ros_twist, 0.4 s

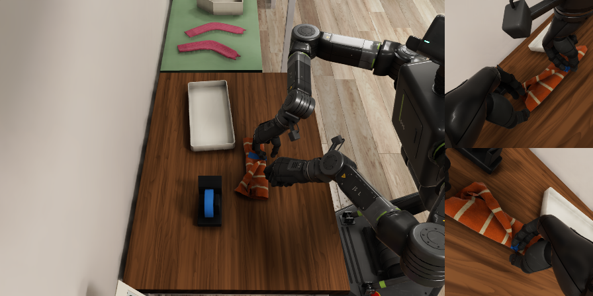R 504 -56 35, -14 1 -99, 98 -12 -14, 13, tips 15 33 125, 24 61 125, 6 61 125, -10 40 66, -22 39 60. L 491 96 93, 17 -20 -97, -88 41 -24, 26, tips 15 -26 125, 24 -68 125, 6 -67 125, -10 -41 66, -21 -39 59. Base. Camera 683 863 1078, -2 -68 -74, -100 5 -1

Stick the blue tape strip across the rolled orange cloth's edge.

right_twist: {linear: {x: -0.001, y: -0.001, z: -0.007}, angular: {x: 0.00, y: 0.00, z: 0.00}}
right_gripper: {position: 0.013}
right_thumb: {thumb_x: 0.000, thumb_y: 0.000, thumb_z: 0.000}
right_index: {index_x: 0.000, index_y: 0.000, index_z: 0.000}
right_middle: {middle_x: 0.000, middle_y: 0.000, middle_z: 0.000}
right_ring: {ring_x: 0.000, ring_y: 0.000, ring_z: 0.000}
right_little: {little_x: 0.000, little_y: 0.000, little_z: 0.000}
left_twist: {linear: {x: 0.000, y: 0.000, z: 0.000}, angular: {x: 0.00, y: 0.00, z: 0.00}}
left_gripper: {position: 0.026}
left_thumb: {thumb_x: 0.000, thumb_y: 0.000, thumb_z: 0.000}
left_index: {index_x: 0.000, index_y: 0.000, index_z: 0.000}
left_middle: {middle_x: 0.000, middle_y: 0.000, middle_z: 0.000}
left_ring: {ring_x: 0.000, ring_y: 0.000, ring_z: 0.000}
left_little: {little_x: 0.000, little_y: 0.000, little_z: 0.000}
cmd_vel: {linear: {x: 0.000, y: 0.000}, angular: {z: 0.000}}
